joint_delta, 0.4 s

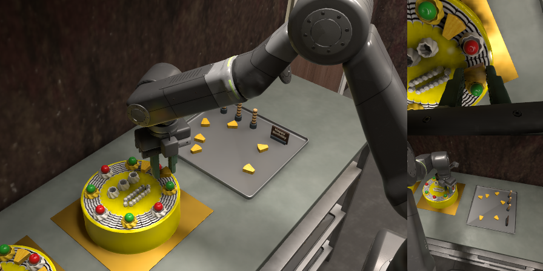R joints -11 48 73 0 59 42, 632 45 116, 0 0 -100, -51 -86 0, 28. Torso joints 438. Base. Camera 206 617 813, 38 -67 -64, -85 -52 3

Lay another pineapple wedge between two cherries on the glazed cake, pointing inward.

R499517506500477501499
